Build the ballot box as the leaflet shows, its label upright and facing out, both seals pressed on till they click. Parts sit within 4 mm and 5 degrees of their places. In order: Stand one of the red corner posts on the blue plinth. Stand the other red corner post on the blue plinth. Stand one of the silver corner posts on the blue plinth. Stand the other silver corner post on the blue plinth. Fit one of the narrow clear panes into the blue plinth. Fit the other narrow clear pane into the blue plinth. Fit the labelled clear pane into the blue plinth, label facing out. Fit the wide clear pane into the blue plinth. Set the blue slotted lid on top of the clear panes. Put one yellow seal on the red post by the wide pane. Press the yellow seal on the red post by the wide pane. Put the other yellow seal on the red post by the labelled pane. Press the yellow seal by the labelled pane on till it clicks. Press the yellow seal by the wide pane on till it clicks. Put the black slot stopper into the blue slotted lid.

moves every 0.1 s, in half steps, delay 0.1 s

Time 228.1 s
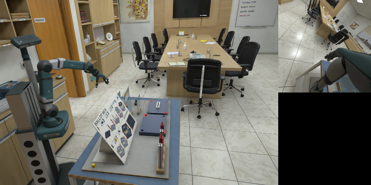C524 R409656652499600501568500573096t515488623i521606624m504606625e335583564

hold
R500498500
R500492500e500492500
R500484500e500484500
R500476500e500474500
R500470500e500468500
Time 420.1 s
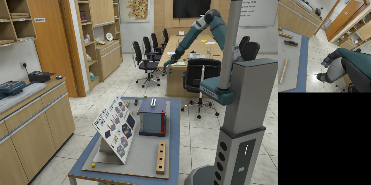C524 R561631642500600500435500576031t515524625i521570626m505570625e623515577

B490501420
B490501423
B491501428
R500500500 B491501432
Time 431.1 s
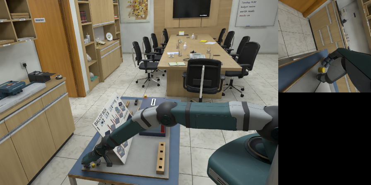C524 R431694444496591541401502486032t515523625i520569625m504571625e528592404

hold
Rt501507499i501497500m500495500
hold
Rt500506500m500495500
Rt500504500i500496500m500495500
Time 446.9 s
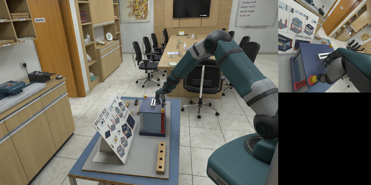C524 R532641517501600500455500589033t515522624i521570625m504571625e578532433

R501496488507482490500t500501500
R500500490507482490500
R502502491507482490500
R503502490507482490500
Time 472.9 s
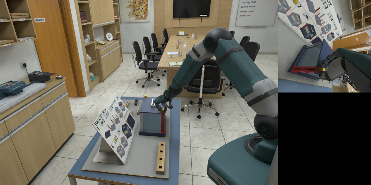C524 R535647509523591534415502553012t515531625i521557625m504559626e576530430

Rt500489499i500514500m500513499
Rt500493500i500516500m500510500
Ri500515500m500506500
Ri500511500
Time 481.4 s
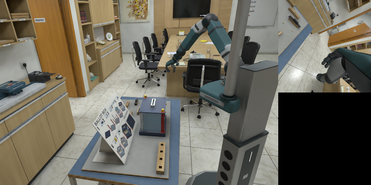C524 R567631655522591534413502550033t515523625i521571626m504571626e616522570

B508500576
B507500571
B506500566
B506500559
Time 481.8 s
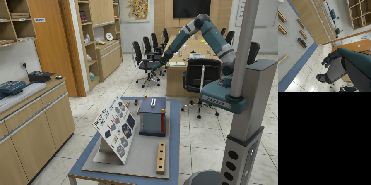C524 R535631636514591538404502530033t515523625i521571626m504571626e602521564

R501498502 B506500552
R501500502 B505500544
B504500536
B503500528
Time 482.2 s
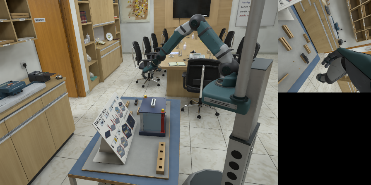C524 R516631618508591540401502514033t515523625i521571626m504571626e593521557

R501500502 B502500519
R501500502 B501500510
R501500502
hold
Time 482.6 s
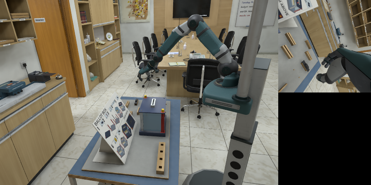C524 R509631610505591540400502508033t515523625i521571626m504571626e589521554

hold
hold
R501502479500496500500 B500500500
R501504455500492500500
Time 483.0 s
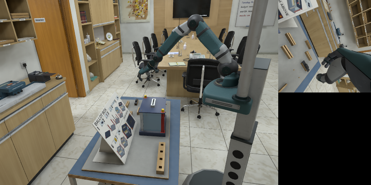C524 R509631610505591540400502508033t515523625i521571626m504571626e589522554

R500506429502488499500
R500510411502484499500
R500510402500482500500
R501510400500482500500
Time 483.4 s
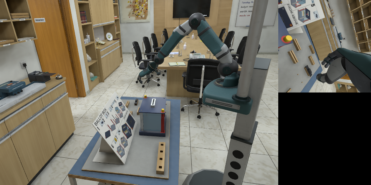C524 R509633597502591542400503499033t515523625i521571626m504571626e590519549

R501510400500482500500
R499512401497482499500
R498516408497484499500
R501520422498488501500
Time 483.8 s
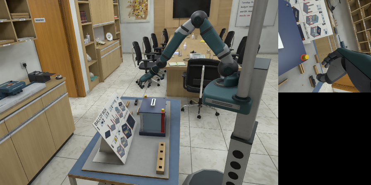C524 R509635576497591542401503486033t515523625i521571626m504571626e590516541

R500526449498492501500
R499528474
R498518490
R498506496
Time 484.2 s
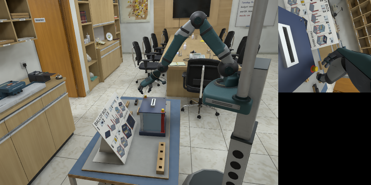C524 R509640565494591540402502480033t515523625i521571626m504571626e588517538

hold
hold
hold
R500514500
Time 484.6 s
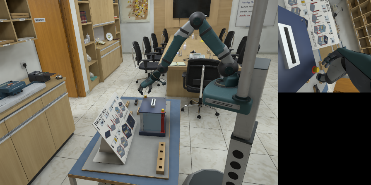C524 R509641564494591540402502479033t515523625i521571626m504571626e587518538

R502528499
R502532499
R500526500
R500514500
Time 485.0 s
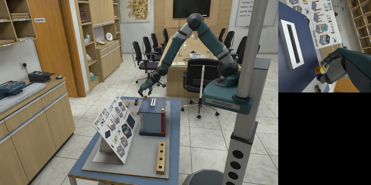C524 R509645564494591540402502479033t515523625i521571626m504571626e584520539

hold
hold
hold
R500500500t500505500i500494500m500494500
hold
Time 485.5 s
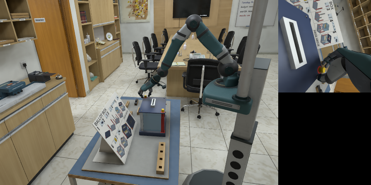C524 R509647564494591540402502479033t515523625i521571626m504571626e583521539

Rt500505500i500494500m500494500
Rt500505500i500499500m500494500
Rt500505500m500494500
Rt500504500m500494500
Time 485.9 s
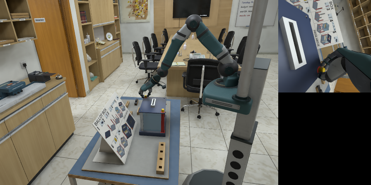C524 R509647564494591540402502479020t515529625i521566626m504562626e583521539

Rt500505500m500494500
Rt500501499i500498499m500499499
Rt500505498i500495498m500498498
Rt500509497i500492498m500497498
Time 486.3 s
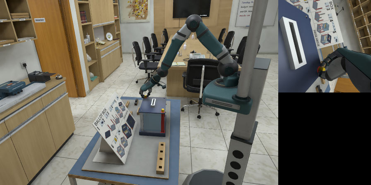C524 R509647564494591540402502479016t515532624i521566625m504559626e583521539

Rt501512497i500491498m500496498
R502500499m501496498
R502498499t500511497i500490498m501495498
R502494499i500490497
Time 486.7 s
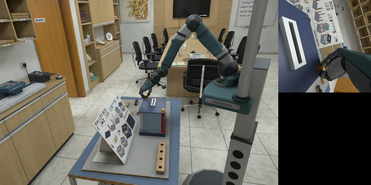C524 R509647564494591540402502480013t516534624i521566626m504559625e583521539

R500492500
Ri499490497
hold
Rt498508497i500496499m500494497
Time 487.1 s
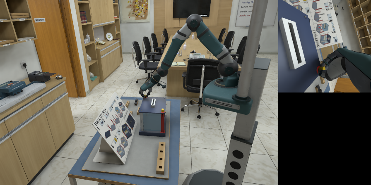C524 R509646564494591540402502480010t517535624i521560624m504559626e584521539

Rt498507498i500498500m500494498
hold
Rt498507498m500495498
hold
